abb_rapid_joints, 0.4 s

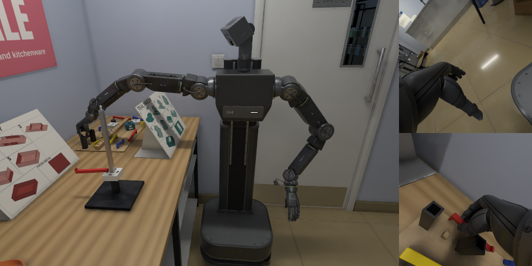R joints -11 103 -90 48 46 23 145, 85 -869 850, 11 0 -99, 6 -100 0, 7, tips 13 28 105, 16 48 105, 4 48 105, -8 34 55, -18 33 50. L joints -14 47 -68 82 -58 -40 123, 171 268 468, 0 0 -100, -100 0 0, 81, tips 13 10 103, 18 -89 104, 3 -90 105, -11 -90 102, -24 -88 86. Torso joints 667. Base. Camera 1235 -91 1386, -91 -10 -39, -10 99 -2
T_ROB_R: MoveAbsJ [-11.1,102.7,-90.5,47.6,45.7,22.9,144.7], vmax, fine, tool0;
T_ROB_R: g_MoveTo 7.3;
T_ROB_R: Set_thumb [13.1,28.3,105.3];
T_ROB_R: Set_index [16.5,48.5,105.5];
T_ROB_R: Set_middle [3.9,47.9,105.2];
T_ROB_R: Set_ring [-8.3,33.7,55.5];
T_ROB_R: Set_little [-18.1,32.6,50.2];
T_ROB_L: MoveAbsJ [-13.9,46.5,-67.5,82.5,-58.3,-39.6,123.0], vmax, fine, tool0;
T_ROB_L: g_MoveTo 80.6;
T_ROB_L: Set_thumb [12.6,10.4,103.3];
T_ROB_L: Set_index [17.7,-89.0,104.3];
T_ROB_L: Set_middle [3.4,-89.5,105.3];
T_ROB_L: Set_ring [-10.6,-90.1,102.1];
T_ROB_L: Set_little [-23.7,-87.9,85.7];
Set_torso [667.1];
Set_base [0.0,0.0,0.0];

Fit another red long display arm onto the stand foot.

T_ROB_R: MoveAbsJ [-16.3,112.3,-88.2,54.2,43.6,19.3,148.4], vmax, fine, tool0;
T_ROB_R: g_MoveTo 0.0;
T_ROB_R: Set_thumb [14.0,43.2,100.5];
T_ROB_R: Set_index [16.4,40.8,102.7];
T_ROB_R: Set_middle [4.1,41.6,102.7];
T_ROB_R: Set_ring [-8.3,33.7,55.7];
T_ROB_R: Set_little [-17.8,32.7,50.6];
T_ROB_L: Set_thumb [12.6,10.3,103.3];
